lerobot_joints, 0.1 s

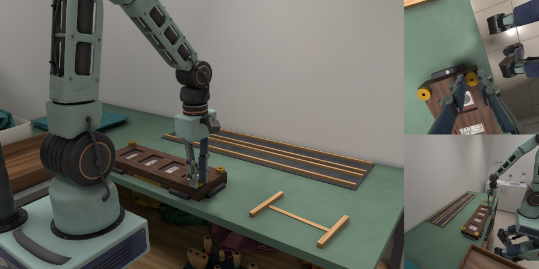R joints -1 5 -9 135 1 40 85, 343 -44 64, 1 0 -100, -100 7 -1, 25. Torso joints 259. Base. Camera -336 -601 512, 73 58 -35, 61 -79 -3
{"j1.pos": -1.2, "j2.pos": 4.6, "j3.pos": -9.3, "j4.pos": 135.4, "j5.pos": 0.9, "j6.pos": 39.6, "j7.pos": 85.4, "grip.pos": 18, "t1.pos": 258.6, "forward.pos": 0.0, "left.pos": 0.0, "turn_left.pos": 0.0}

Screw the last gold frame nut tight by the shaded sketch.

{"j1.pos": -2.9, "j2.pos": 4.6, "j3.pos": -11.1, "j4.pos": 135.5, "j5.pos": 1.5, "j6.pos": 39.4, "j7.pos": 112.4, "grip.pos": 14, "t1.pos": 258.6, "forward.pos": 0.0, "left.pos": 0.0, "turn_left.pos": 0.0}
